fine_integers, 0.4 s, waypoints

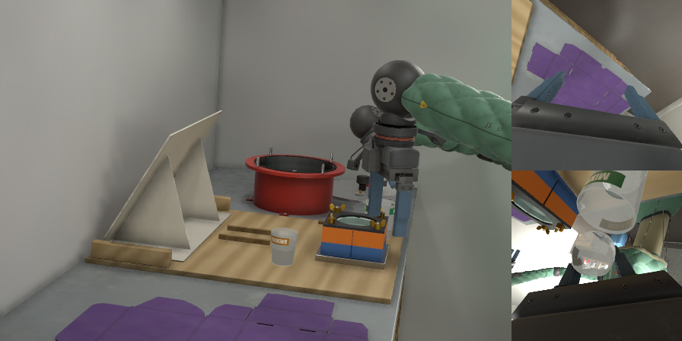R 569 -414 142, -18 77 -62, -65 -56 -51, 52. L 824 197 234, 0 0 -100, 0 100 0, 110. Base. Camera 1300 1447 576, -20 -96 -21, -98 19 7
56884,-41442,14214,-21852,7156,5799,5154,82375,19718,23355,5,-31393,-36,11000,0,0,0

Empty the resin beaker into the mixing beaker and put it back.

55613,-41476,13689,-26072,4113,1261,4733,82363,19699,23378,3,-31396,-43,11000,-9,17,3
